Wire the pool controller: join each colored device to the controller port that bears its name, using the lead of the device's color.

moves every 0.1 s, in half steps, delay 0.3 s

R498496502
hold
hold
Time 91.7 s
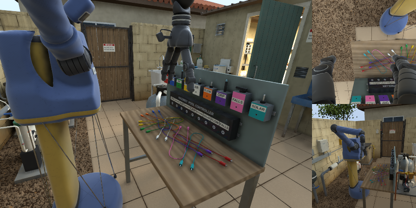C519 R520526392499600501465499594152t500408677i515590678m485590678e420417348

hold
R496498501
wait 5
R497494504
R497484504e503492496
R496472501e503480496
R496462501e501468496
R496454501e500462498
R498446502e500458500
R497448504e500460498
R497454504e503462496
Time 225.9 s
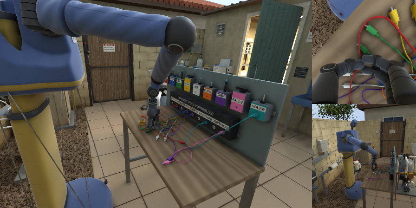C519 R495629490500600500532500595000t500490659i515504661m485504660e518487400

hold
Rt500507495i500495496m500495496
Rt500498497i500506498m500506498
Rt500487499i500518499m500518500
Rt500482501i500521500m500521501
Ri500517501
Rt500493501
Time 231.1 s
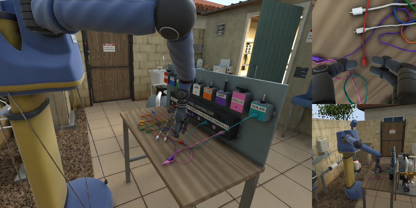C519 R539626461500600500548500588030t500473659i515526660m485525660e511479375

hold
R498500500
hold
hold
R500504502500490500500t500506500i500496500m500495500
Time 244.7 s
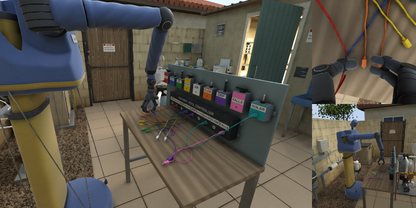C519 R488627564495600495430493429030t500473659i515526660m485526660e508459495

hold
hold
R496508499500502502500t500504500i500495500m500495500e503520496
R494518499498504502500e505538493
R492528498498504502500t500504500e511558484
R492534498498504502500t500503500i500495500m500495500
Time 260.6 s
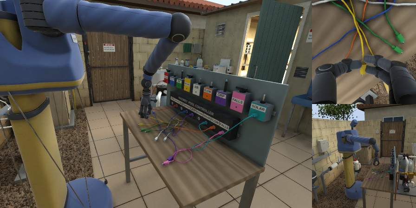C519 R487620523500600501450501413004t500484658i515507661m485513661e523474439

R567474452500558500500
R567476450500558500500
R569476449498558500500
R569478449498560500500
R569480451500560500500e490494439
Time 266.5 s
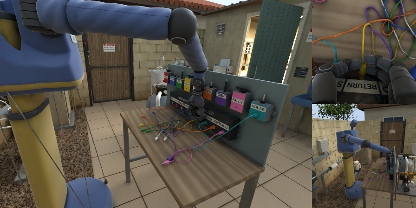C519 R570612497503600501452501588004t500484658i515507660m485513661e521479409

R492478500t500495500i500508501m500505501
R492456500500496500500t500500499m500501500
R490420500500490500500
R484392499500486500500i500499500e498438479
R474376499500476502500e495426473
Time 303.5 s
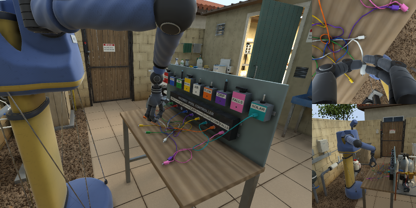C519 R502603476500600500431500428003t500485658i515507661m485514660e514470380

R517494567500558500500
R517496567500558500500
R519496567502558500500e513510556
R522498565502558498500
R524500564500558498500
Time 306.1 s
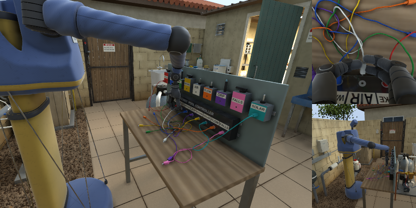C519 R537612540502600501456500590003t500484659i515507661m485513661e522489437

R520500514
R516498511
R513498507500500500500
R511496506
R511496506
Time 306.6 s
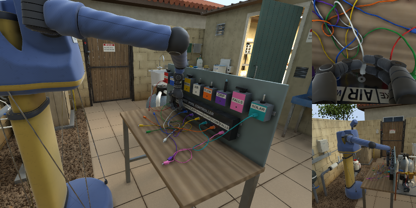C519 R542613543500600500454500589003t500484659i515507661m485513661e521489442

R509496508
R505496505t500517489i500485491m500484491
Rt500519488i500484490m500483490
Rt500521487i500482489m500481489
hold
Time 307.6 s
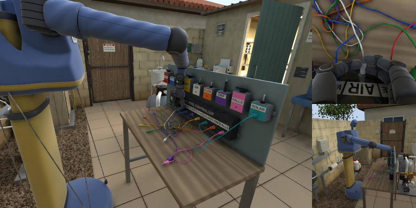C519 R545613544500600500453500589003t500484659i515506661m485513661e521489444

hold
hold
hold
R511494508
R507496505t500514490i500491493m500488491
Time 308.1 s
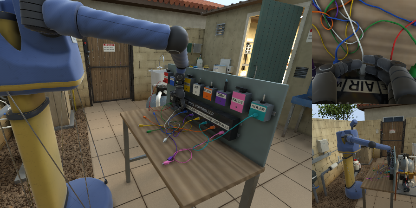C519 R546612544503600502453500588003t500484659i515506660m485513662e521488444

R502496502500500500500t500500498i500507498m500502496
R498496502t500490500i500518500m500511498
Rt500488501i500518501m500513499
R494494501t500487502i500515502m500512501
R492478498t500495500i500506501m500506501
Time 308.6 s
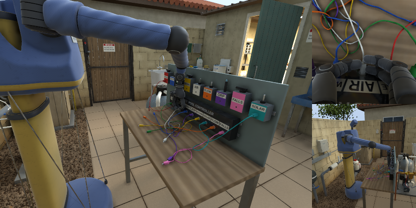C519 R547612545503600502453500588009t500482658i515512658m485516659e521488443

R490456498500498500500t500500499m500501500
R486422497500494500500
R485392495500488500500
R481374492500482502500m500499500e507424483
R473370491498476502500
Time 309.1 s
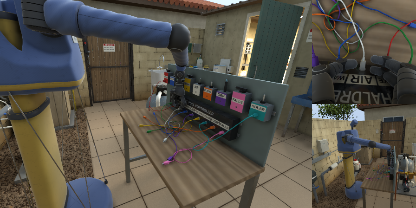C519 R545603544503600502452499588031t500472658i515526660m485526660e522483440

R467368489498468502500
R460376486498458502500e499418473
R453394482498448502500e494400476
R445412479498440502500e491402476
R441434478498434502500e487402483
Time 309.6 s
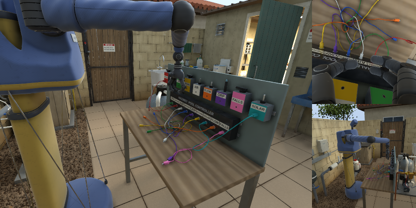C519 R537567540503600503427500568030t500473658i515526660m485526660e523462433

R438460475498430502500e482394490
R436482475498428502500e483418493
R432502472498428502500e490460488
R430522472498428502500e497492485
R433538470498430502500e501504486
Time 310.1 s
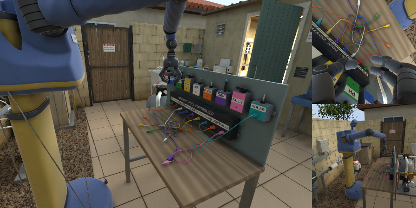C519 R523556534501600503402501519030t500473658i515526660m485526660e519435428

R432552472498430502500e505520493
R430562472500430502500e509540494
R428574471500430502500e511554494
R430580472500430500500
R432590472498430500500
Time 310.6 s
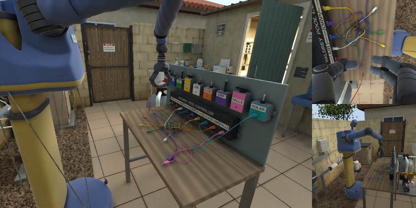C519 R505567525499600501411500454030t500473658i515526660m485526660e520437426

R434598473498430498500
R438608475500434498500e508566522
R442612476500438500500e508570522
R449614478500442500500e506580520
R459614482500450500500e505580517
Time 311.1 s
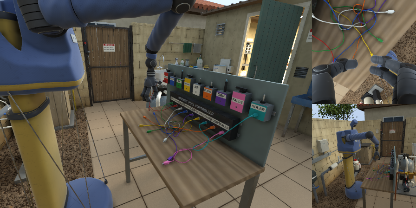C519 R487596517500600500462500407030t500473658i515526660m485526660e522452431

R470604488500462500500
R483582495500472498500e499576504
R489560496500484498500e500574482
R494534499502492498500e496556477
R498514500e498530481
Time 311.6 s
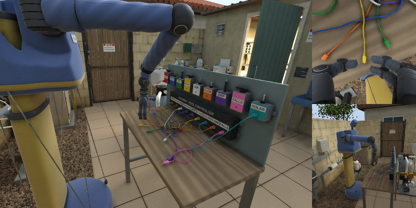C519 R479624513500600499499499400030t500473658i515526660m485526660e523473437

R498504500
R498498502500500500500
hold
R498498502t500502500i500497500m500497500
R498506502500502500500t500505500i500495500m500495500
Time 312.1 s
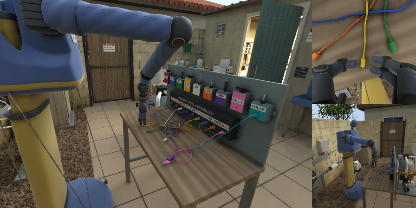C519 R478627513500600500502500400030t500473658i515526660m485526660e523480434

R497516504498504500500i500495500m500495500
R497526504498506500500i500495500m500495500
R495534503500506500500t500503500i500495500m500495500
R498530502i500495500m500495500
R498520502t500503500i500495500m500495500
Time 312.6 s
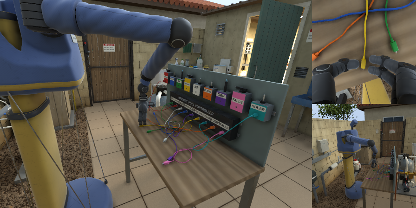C519 R478631513500600499499499400020t500478658i515521660m485520660e522483435

R498510502t500503500i500495500m500495500
Rt500504500i500495500m500495500
R498500502t500504500i500495500m500495500
Rt500499500i500495500m500501500
Ri500495500
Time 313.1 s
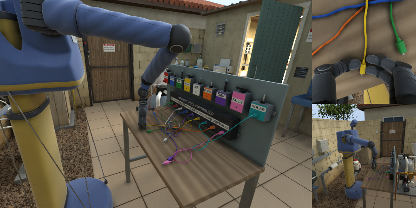C519 R478636514500600500498500400009t500482659i515513660m485513660e522487435

R498502502i500494500
Ri500495500
Ri500495500
Rt500504499i500498499m500498499
Rt500512495i500493496m500492496
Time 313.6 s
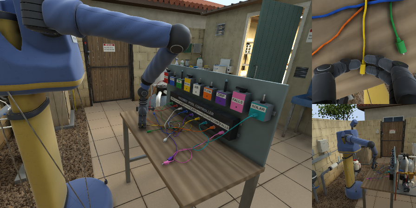C519 R478636513500600500497500400009t500480659i515508660m485514660e522487435

Rt500519489i500487491m500486492
Rt500521488i500484490m500483491
Rm500483491
R496492501500502500500
R490480500i500483490
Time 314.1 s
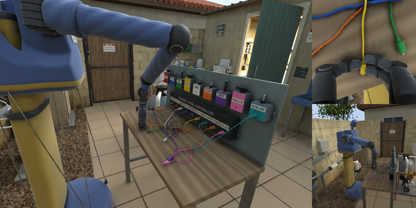C519 R478636513500600500497500400004t500484657i515508660m485514660e522487435

R470464498500506500500t500517490i500485491m500484492
R444452495500514500500t500513493i500487493m500487494
R420452494498524500500t500514492m500486493e500492518
R405456493498534500500t500517490i500485491m500484491e500496531
R422446495498546500500t500519488i500483489m500483490
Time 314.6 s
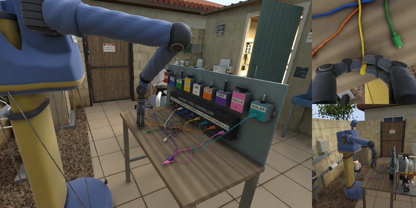C519 R472630513500600500492500400004t500484658i515508660m485514660e522485435

R450430496500554500500i500482489m500482490
R484418499500558500500t500519488
R508412502498560500500e508438481
R527412505498560502500e505428473
R539416508498560502500
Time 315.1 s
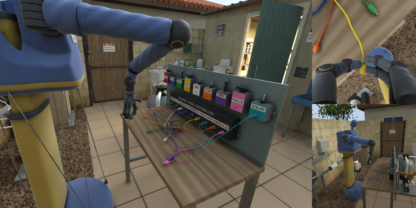C519 R456613511500600500451501413003t500484658i515508660m485513660e523479439

R549422508500560500500
R557428509500558500500
R563434511498558500500
R567438511498560500500
R571440512500560500500e494456456
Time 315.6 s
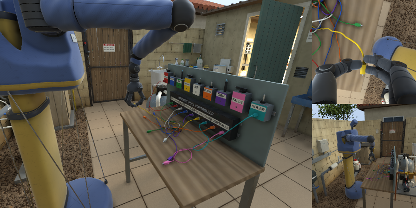C519 R468592512500600500412500452003t500484658i515508660m485513660e523462430

R575444513500558500500
R576446515500558500500
R578450516500558498500e491446484
R580454518498558498500e491438496
R582458520498558498500e493460493
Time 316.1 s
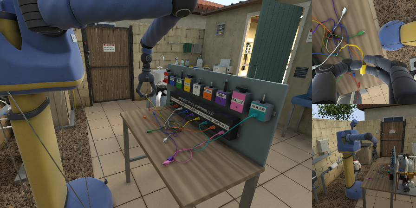C519 R488577516499600500400499506003t500484658i515508660m485513660e522452420

R581468522500558498500e497490493
R585474525500558498500e500500498
R588484530500560498500e503506507
R589492532500558498500e502500523
R591498536500552498500e499482536
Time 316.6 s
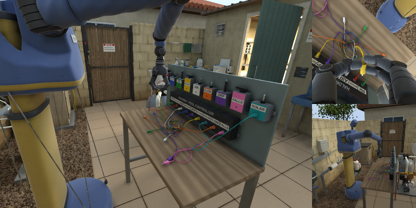C519 R511567521500600500418500558003t500484658i515508660m485513660e520442420

R592502539501546496500e501494547
R582504537501534496500e504512542
R566508529501520496500e504516531
R545508521501508496500
R526506513500502498500
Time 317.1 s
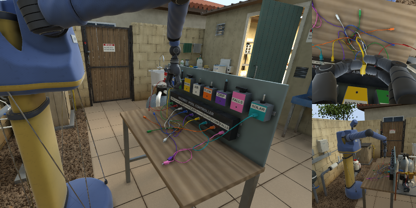C519 R538568532500600500454500589003t500484658i515508660m485513660e521441430

R511502506
Rt500516491i500485491m500485492
Rt500514492i500487492m500487493
R495496503500500498500
hold
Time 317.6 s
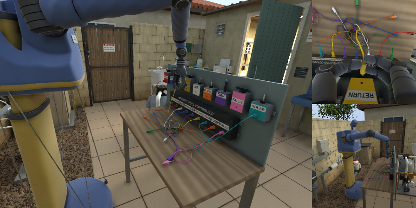C519 R543569534501600500456500590003t500484658i515508661m485513661e521443434

R498498502
hold
R502498502
R507500505500498502500
R513500507500496502500
R519502508500494502500
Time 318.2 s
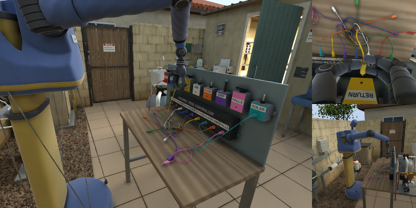C519 R544569534501600500456500590004t500484658i515508661m485513661e521443434

R521500508
R517500507500498500500
R513498507
R509496508
R509496508
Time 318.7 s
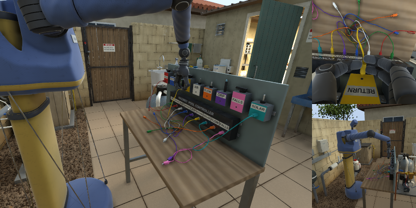C519 R549570536500600500453500588004t500484658i515508661m485513661e521444437

R509496508
Rt500515491i500486491m500486492
Rt500517490i500484491m500484491
Rt500519488i500483489m500483490
Rt500520488i500482489m500482490
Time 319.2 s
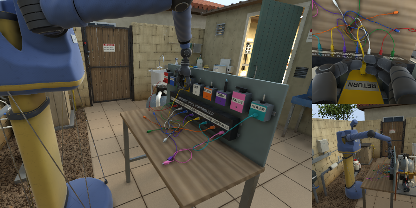C519 R551570537500600500453500588004t500484658i515508661m485513661e521445439

R502496502
R505496505500500498500
R511494508503500495500
R515494509503500495500
R515494509503500495500
R515494509
R515496509500500498500
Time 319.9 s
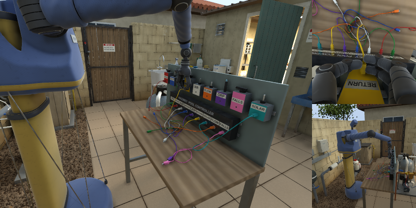C519 R552570538502600501453500588003t500485658i515508661m485513661e521445438

hold
hold
R509496506t500519488i500483490m500483489
R505498505500500500500t500509494i500494495m500492494e499496504
R501498504t500496499i500510499m500505498
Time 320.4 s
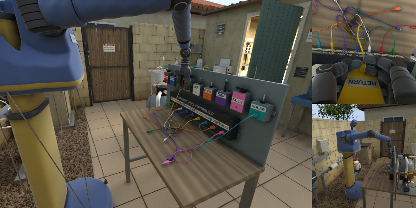C519 R553570538503600502453500588003t500484658i515508660m485513661e521445438

R498498502t500489502i500515500m500512499
R496496501t500487502i500518500m500513499
R492492500t500490501
R486476499500498500500t500497499i500505500m500503500
R476460497500492500500
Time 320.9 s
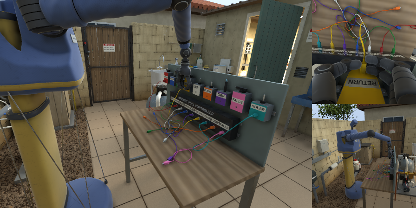C519 R553570538503600502453500588018t500478659i515518660m485520660e521444438

R451444502500478500500
R422438511500462502500
R398454522498448502500e490458508
R382482531498440502500e491468525
R374500538498438502500e493480533
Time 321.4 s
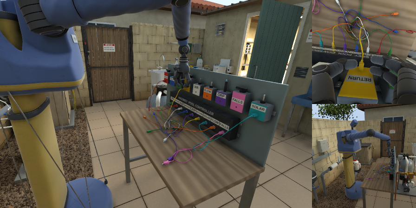C519 R546561538503600503443500582031t500472658i515526660m485526660e520437435

R376508539498438502500e495492544
R378520537498440502500e496498550
R381534535497442504500e496508560
R394558532498448502500
R409580529500456502500
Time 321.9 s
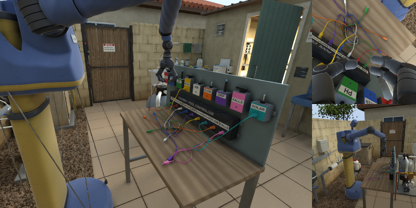C519 R514559546502600502408501540031t500472658i515526660m485526660e517430445

R422598523500462502500
R435606518500468502500e502568560
R445612518500472500500
R454616515500476500500
R462620515500478500500e499588545
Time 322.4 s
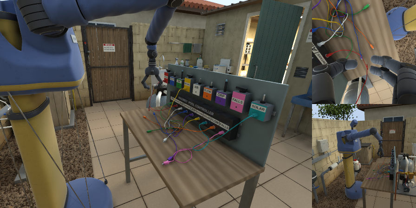C519 R489579553500600500400500497031t500472658i515526660m485526660e517442463

R471620515500480500500e495584544
R485622515500482498500e491588543
R500618518502484498500
R535594527502488498500
R568562536500494498500e495576503
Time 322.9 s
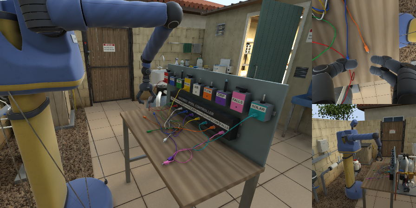C519 R479612557499600499403499476031t500472658i515526660m485526660e516465477

R578530538e499554494
R569510532e498526502
R550496524502500498500e496504507
R529494516
R511500508
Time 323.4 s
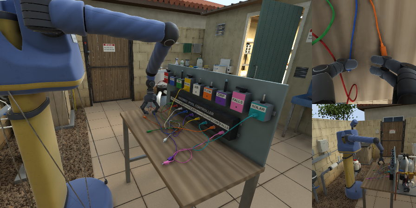C519 R494631566499600499405499468030t500472658i515526660m485526660e514480480

hold
hold
hold
hold
hold
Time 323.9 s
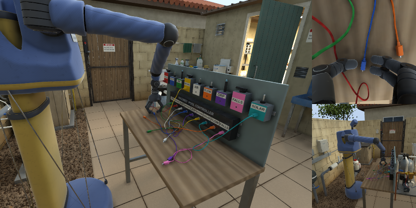C519 R498631568500600500405500468030t500472658i515526660m485526660e514480481

hold
hold
hold
hold
R497508504498508500500t500505500i500495500m500495500
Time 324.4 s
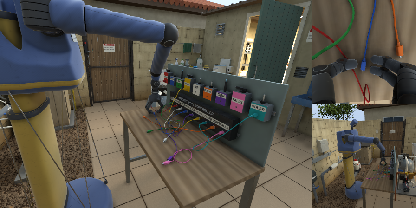C519 R498631568500600500405500468030t500472658i515526660m485526660e514480481

R497518504498516500500
R495522503500514500500
R498518502t500503500i500495500m500495500
R498510502i500495500m500495500
Rt500502500
R496500501t500503500i500495500m500495500
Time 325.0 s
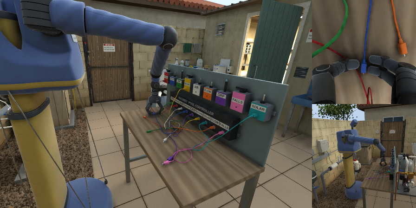C519 R498635569500600500403500476020t500477658i515520660m485520660e513485481

Rt500504500i500495500m500495500
R498500502t500504500
Rt500504500i500495500m500495500
Rt500499500i500495500m500501500
Ri500495500m500501500
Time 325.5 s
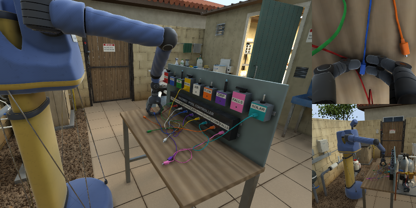C519 R498636569500600500403500476010t500481659i515513660m485514660e513485481

Ri500495500
Ri500495500
Ri500495500
Rt500505499i500498499m500497499
Rt500513494i500492495m500491495
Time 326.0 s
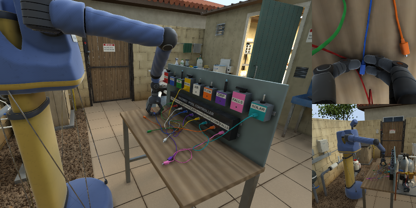C519 R498636569500600500403500476008t500480659i515507660m485514660e513485481

Rt500520489i500487491m500485492
Rt500521487i500484489m500483490
hold
Rt500519489
R494488499t500516491i500486492m500485492
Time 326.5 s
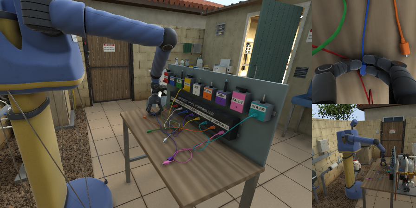C519 R498636569500600500403500476003t500484657i515507660m485513660e513485481

R490472498500502500500t500513493i500488493m500487494
R485448495500506500500
R479424492500512500500
R476406489498520500500t500515492i500487492m500486492e512448480
R470396488498528500500t500517490i500485491m500484491e511442474
